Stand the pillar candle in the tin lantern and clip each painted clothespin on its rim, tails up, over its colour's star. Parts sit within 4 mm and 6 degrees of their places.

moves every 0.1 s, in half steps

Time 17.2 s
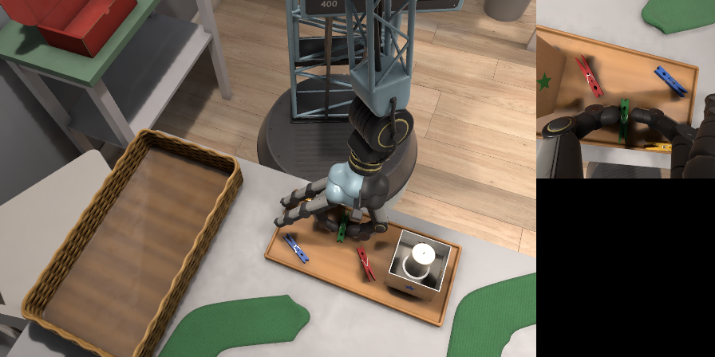C560 R517717339479592467404488527016t500479658i530624657m500518660r470625657e521544398

R500510500
R500510500
R498508500
R498498500
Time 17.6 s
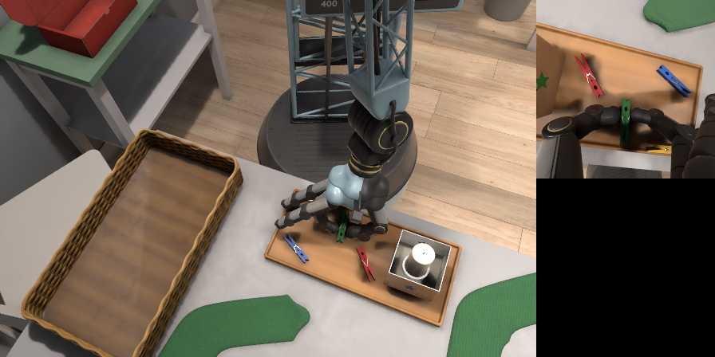C560 R518719339480592467404489527015t500480657i530624657m500518660r470625657e520545396

hold
Rt500500501
R500500500
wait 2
Rt500503500m500498500
Rt500505500m500495500
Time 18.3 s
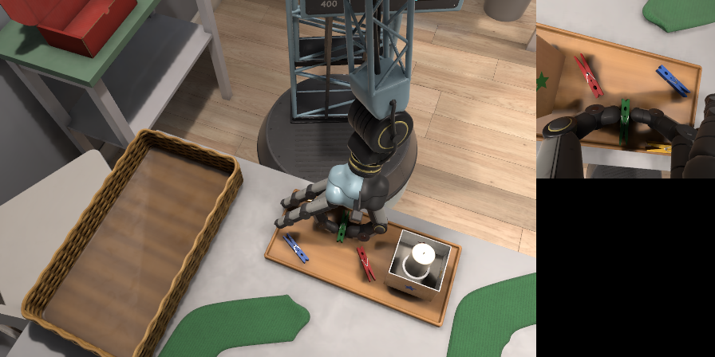C560 R518719339480592467404488527015t500480658i530624657m500518660r470625657e520545397

hold
Rt500504500m500495500
Rt500499500m500499500
Rt500500499i500499501m500497498r500498502
